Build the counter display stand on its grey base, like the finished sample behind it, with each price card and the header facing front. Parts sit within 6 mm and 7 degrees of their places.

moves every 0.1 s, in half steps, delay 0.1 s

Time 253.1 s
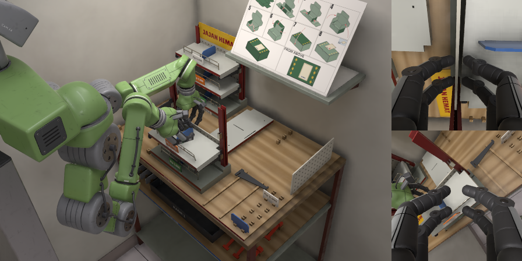C540 R484729519549575544498551414016t518484646i518516646m482516647r482484646e433737442 L483765575502600501426502433000t518510643i518495643m482494642r482510643e415701534

R544516503519554520500 L496494498t500492496i500514493m500514493r500486494
R544516503519554520500 L496476498t500498500i500505499m500504499r500495499
R545514504519554520500 L496454496500504500500t500505502i500495502m500495502r500504502
R545514504519554520500 L493440481500512500500t500507503i500493503m500492503r500508503
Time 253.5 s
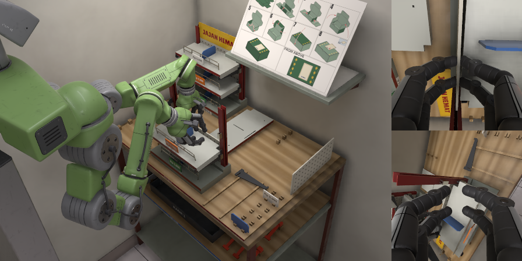C540 R495733520552578533454559433016t518484646i518516646m482516647r482484646e437738449 L483761575502600501426502433002t518511644i518493644m482494643r482511644e415701534

R548516501518554519500 L488440464500524500500i500494502
R551514501518556516500 L480458441500540503500t500503501i500493502m500493502r500503502
R552514503518556516500 L478474427500554503500
R555514503518556516500 L478486427500560503500m500497501
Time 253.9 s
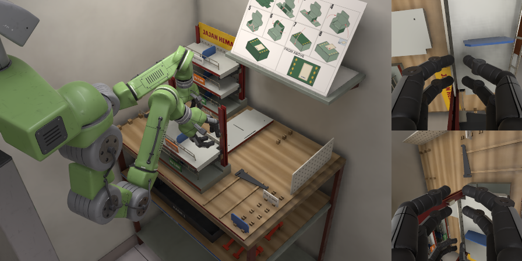C540 R506737520553582523426557466016t518484646i518516646m482516647r482484646e443737456 L480752565502600502411502455015t518516646i518486646m482486646r482516646e412706528

R561516503515556516500 L480490436499562501500
R569520506514556517500 L482492443499562501500
R576522508512556519500 L483492447499562501500
R582528508512556519500 L483492444500564503500
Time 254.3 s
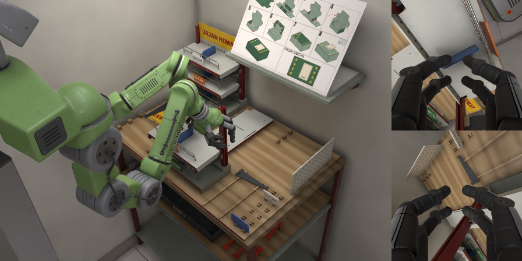C540 R519741521549586512413550499016t518484646i518516646m482516647r482484646e453733465 L477750554502600501400503491016t518516646i518485647m482484646r482516646e408709521

R585530508512554522500 L483490442500564503500
R579530511512554524500 L481488433500562503500
R570528510512554524500 L478488427500560503500
R559526510512552524500 L478490433499552501500
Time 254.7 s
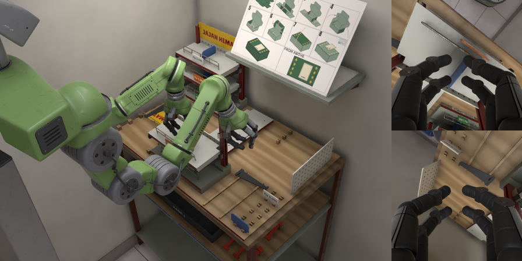C540 R537749523535594500415531543016t518484646i518516646m482516647r482484646e467726474 L473748540501600501409501541016t518516646i518485647m482484646r482516646e403709514

R551524510512552522500 L480490444499540501500e481488477
R539518510511546517500 L487494469499522501500e489484486
R527514508508536512500 L493498487
R514508503506520506500
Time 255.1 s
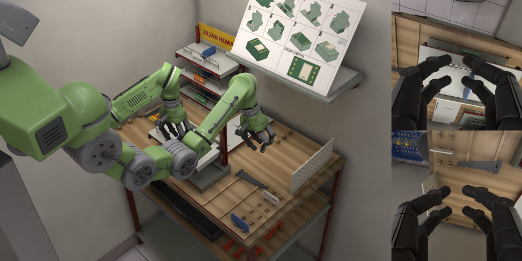C540 R546753524522598498429518568016t518484646i518516646m482516647r482484646e478718478 L471747532501600500418501557016t518516646i518485647m482484646r482516646e400708510

R501500501 L497498500500500500500
hold
hold
hold
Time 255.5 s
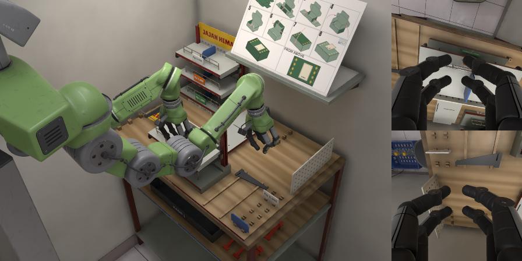C540 R547754525520598498433515572016t518484646i518516646m482516647r482484646e479718478 L471747532501600500418501557016t518516646i518485647m482484646r482516646e400707510

hold
L499500501
hold
hold
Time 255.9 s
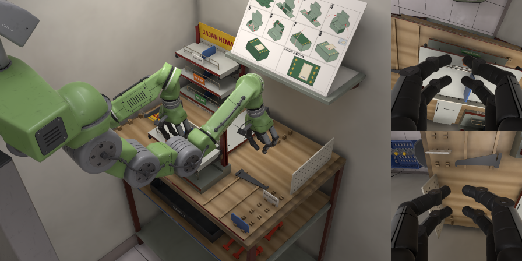C540 R547754525520598498433515572016t518484646i518516646m482516647r482484646e479718478 L471747532501600500418501557016t518516646i518485647m482484646r482516646e400707510

hold
hold
B502499496
B509494486
B520487470
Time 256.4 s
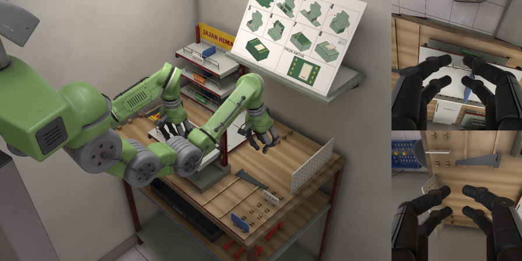C540 R548753524521598498433516573016t518484646i518516646m482516647r482484646e480718477 L472747532501600500418501558016t518516646i518485647m482484646r482516646e402707510

B530480454
B538474441
B543469434
B546467430
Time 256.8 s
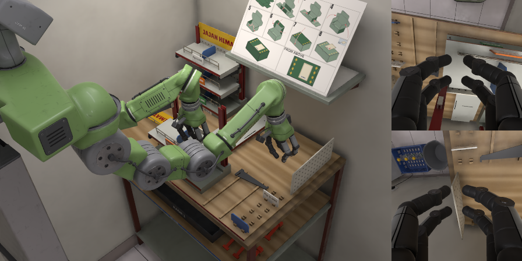C540 R575754501520598494446516583016t518484646i518516646m482516647r482484646e501718466 L502747522501600499429501570016t518516646i518485647m482484646r482516646e429707511

B545468429
B542470433
B537474442
B529480454
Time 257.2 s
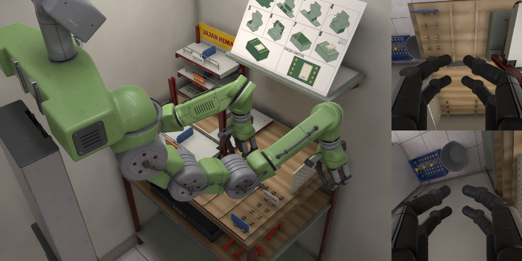C540 R604754468518598491463515592016t518484646i518516646m482516647r482484646e522718449 L535747502500600500444500583016t518516646i518485647m482484646r482516646e460707507

B520487468
B510494484
hold
hold
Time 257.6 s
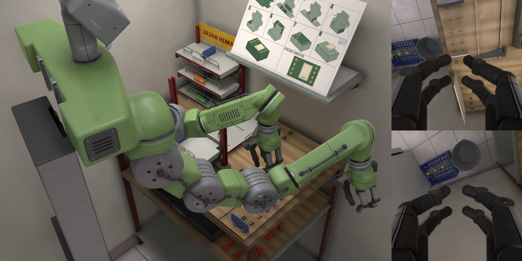C540 R610754457518598490468515594016t518484646i518516646m482516647r482484646e528718443 L545747495500600500449500586016t518516646i518485647m482484646r482516646e469707504

hold
hold
hold
hold
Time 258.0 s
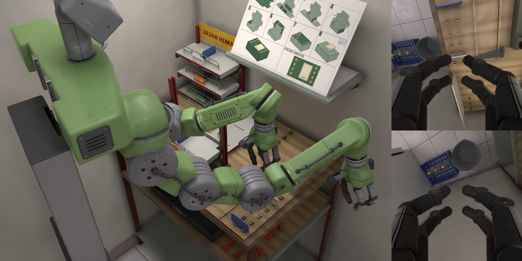C540 R608753458518598490468516593016t518484646i518516646m482516647r482484646e528718443 L542747496501600499448501586016t518516646i518485647m482484646r482516646e469707504

hold
hold
hold
hold
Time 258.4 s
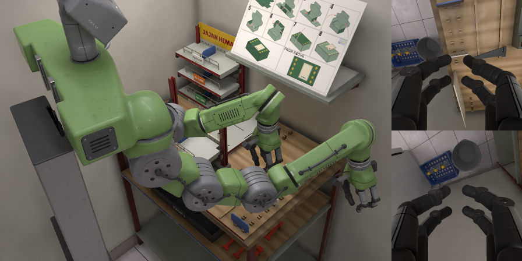C540 R610754458518598490468515594016t518484646i518516646m482516647r482484646e528718443 L544747496501600499449501586016t518516646i518485647m482484646r482516646e469707504

L495514511500514500500t500505500i500494500m500495500r500505500
L499534523500528500500t500507500i500492500m500492500r500508500
L500552537500542500500
L500558543500550500500
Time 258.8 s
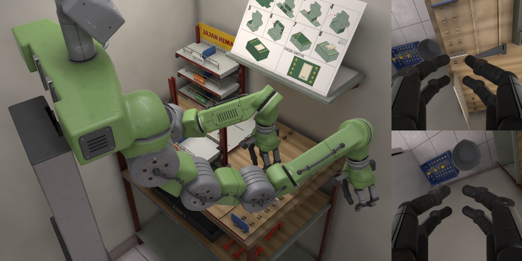C540 R609754458518598490468515594016t518484646i518516646m482516647r482484646e528718443 L544753500500600499464501593028t518522646i518478647m482478647r482522647e469710506

L498556542500554500500
L498548536501556498500
L498544532501556498500
L497540529501556498500
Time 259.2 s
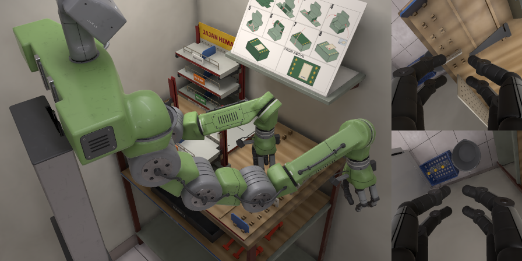C540 R609754458518598490468515594016t518484646i518516646m482516647r482484646e528718443 L544763507500600499498501600031t518523646i518477647m482476647r482523647e467714509

L496542531501556498500
L498542532501556498500
L499548534502556501500
L499552539502556501500
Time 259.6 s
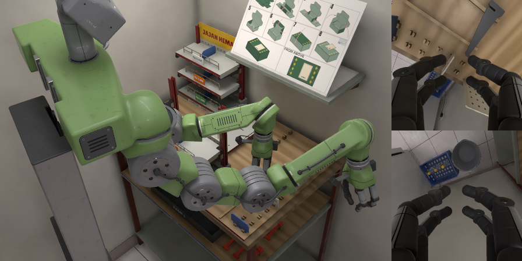C540 R609754458518598490468515594016t518484646i518516646m482516647r482484646e528718443 L544774514500600500543500590031t518523646i518477647m482476647r482524647e467717512

L499566540501552498500
L499576540501544498500
L497574529501532498500
L498558516501518498500
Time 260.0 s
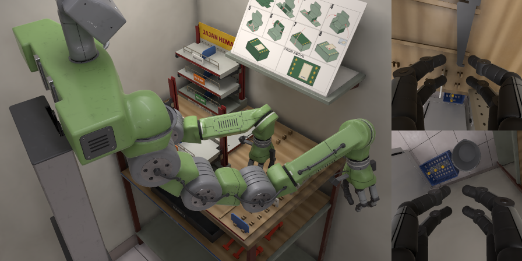C540 R609754458518598490468515594016t518484646i518516646m482516647r482484646e528718443 L544787521499600500568500574031t518523646i518477647m482476647r482524647e468720515

L496534505501508498500
hold
hold
hold
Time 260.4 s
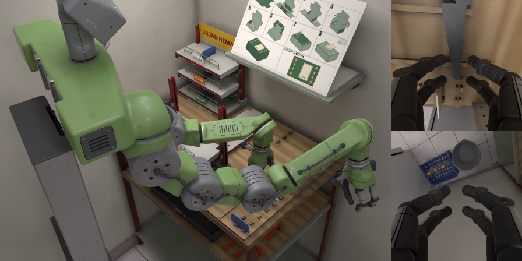C540 R609754458518598490468515594016t518484646i518516646m482516647r482484646e528718443 L544793522500600500572500570031t518523646i518477647m482476647r482524647e467722515

hold
hold
L499498502
L500498500
hold
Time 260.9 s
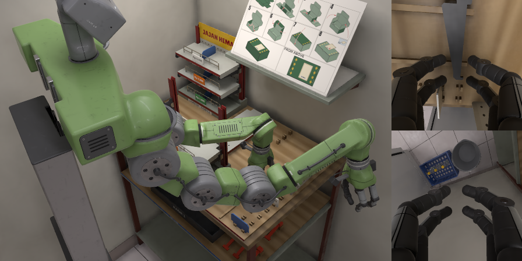C540 R609754458518598490468515594016t518484646i518516646m482516647r482484646e528718443 L545793522500600500572500570031t518523646i518477647m482476647r482524647e468722515

hold
hold
L496510500
L496522500
L496530498
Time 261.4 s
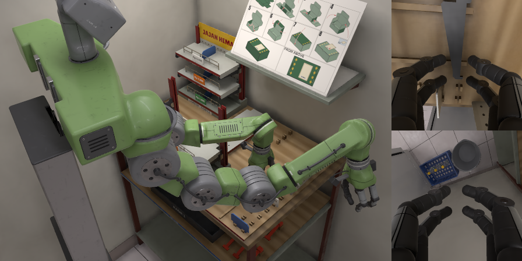C540 R609754458518598490468515594016t518484646i518516646m482516647r482484646e528718443 L545795522500600500572500570031t518523646i518477647m482476647r482524647e468722515

L496526498
L496516498498500499500
hold
hold
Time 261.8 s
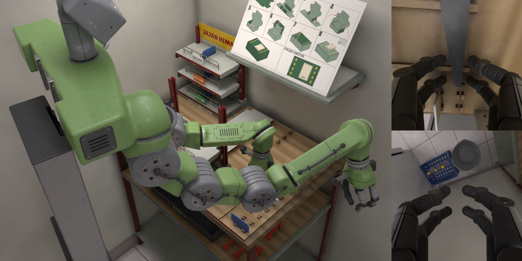C540 R609754458518598490468515594016t518484646i518516646m482516647r482484646e528718443 L545799522500600500572500570031t518523646i518477647m482476647r482524647e468723515

hold
Lt500495500i500506500m500505500r500495500
Lt500490500i500511500m500511500r500489500
Lt500489500i500511500m500512500r500488500
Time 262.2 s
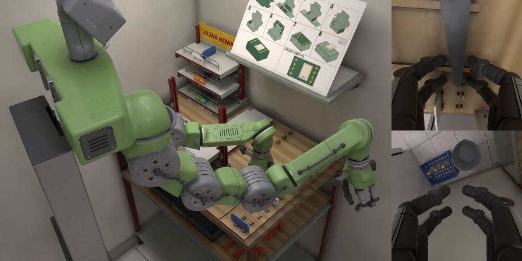C540 R609754458518598490468515594016t518484646i518516646m482516647r482484646e528718443 L544799522500600500572500570022t518519646i518481647m482480647r482520647e468723515

Lt500494498i500510497m500510497r500490497
Lt500487493i500522489m500519490r500481490
Lt500478488i500535479m500529482r500470482
L497492501t500475487i500536478m500530482r500469481
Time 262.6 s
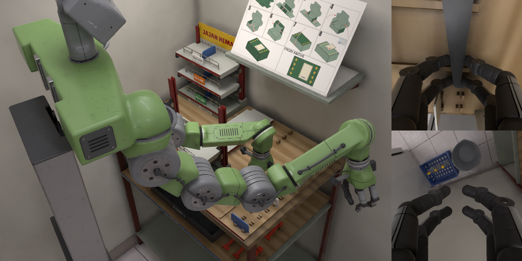C540 R609754458518598490468515594016t518484646i518516646m482516647r482484646e528718443 L545799522500600500572500570014t518515646i518485646m482488644r482513645e468723515

L497480501i500535479r500470482
L497478501i500534480
Lr500470483
L496496500m500528484
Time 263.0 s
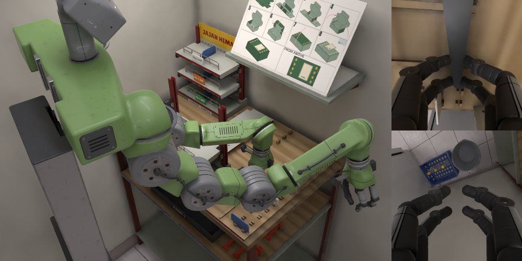C540 R609754458518598490468515594016t518484646i518516646m482516647r482484646e528718443 L545796522500600500572500570014t518515645i518485646m482489644r482512645e468723515

hold
hold
Rt500501500i500497499m500497499r500503499 L498468495502504494500
R495496502500498500500t500505498i500492497m500491497r500508497e502500501 L498436484505508487500e472494489
R481490509502486501500t500501499i500498499m500497499r500502499e497504503 L497420464511514474500e446504478
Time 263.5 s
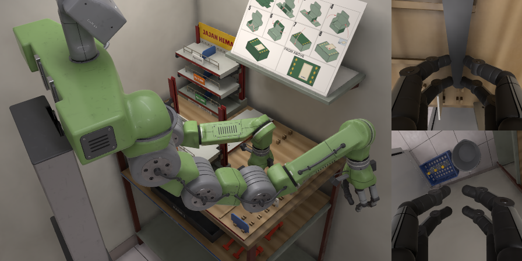C540 R610754458518598490468515593012t518485646i518513645m482513646r482487645e528718443 L545790520505600501573496568014t518515645i518485646m482489644r482512645e464722514

R461482521503474503500t500505499i500493498m500493498r500506498e495506502 L494422446513520462500e427516472
R435476538506462507500t500498502i500504502m500504502r500496502 L494432441516526457500
R416472556510454508500 L496444446517526453500
R408478566514450512500t500497501 L497456454517526453500
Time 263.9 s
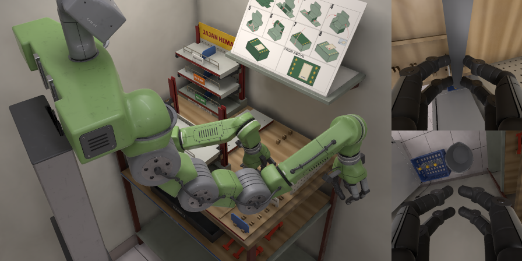C540 R598750465516599499445510583010t518486647i518513646m482512646r482487646e522721444 L545776510534594509578467553014t518515645i518485646m482489644r482512645e447727509

R410484571517448518500 L498460458517526453500
R415488571517448522500 L499462461516526450500
R417488570517446522500m500501500 L498464462516528450500
R414484566517446522500 L497462460518528451500
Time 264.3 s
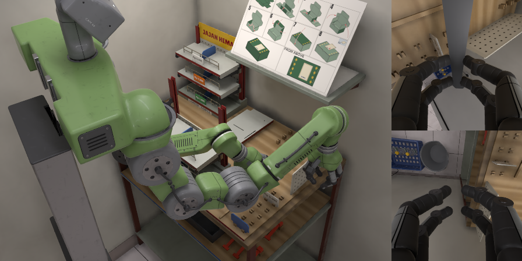C540 R578747482498599515416491553014t518485647i518515646m482515647r482485646e515717445 L546766500568572509567432530014t518515645i518485646m482489644r482512645e430733508

R414478568517448522500 L499458456518526451500
R414468568514452523500 L499452450515526452500t500476487i500535479m500528485
R419466566511454522500 L500448446515526454500
R430474555502458520500 L501452451512522460500
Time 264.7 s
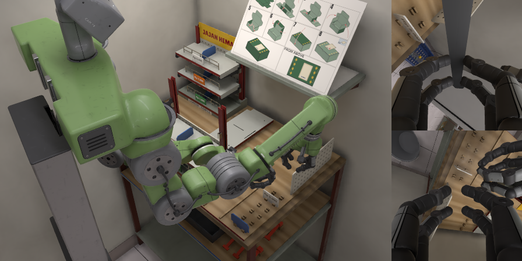C540 R561741496477596519406474521014t518485646i518515646m482515647r482485646e510704448 L547756489589545502545411511014t518515645i518485646m482488644r482512645e419737510

R443490544497464518500 L501464461510516470500
R456512527497472514500 L500480478507510483500
R468530515499482508500 L499492491503504493500
R482524506498492504500
